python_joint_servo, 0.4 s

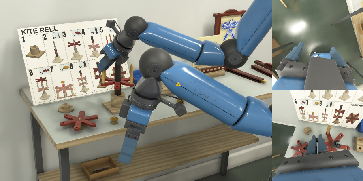R joints 3 22 88 -24 -75 -146, 677 -331 176, 53 -41 -74, -62 -79 0, 10. L joints -5 15 104 1 -104 -3, 561 171 154, 26 -4 -97, -14 -99 0, 94. Torso joints 687. Base. Camera 525 1033 675, 2 -92 -40, -100 -3 1
right.servo_j([0.049, 0.382, 1.540, -0.413, -1.311, -2.542])
right.gripper.move(0.010)
left.servo_j([-0.084, 0.260, 1.813, 0.020, -1.809, -0.051])
left.gripper.move(0.094)
torso.move(0.687)
base.move(0.000, 0.000, 0.000)

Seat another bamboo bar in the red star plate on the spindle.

right.servo_j([0.050, 0.379, 1.538, -0.412, -1.306, -2.542])
right.gripper.move(0.028)
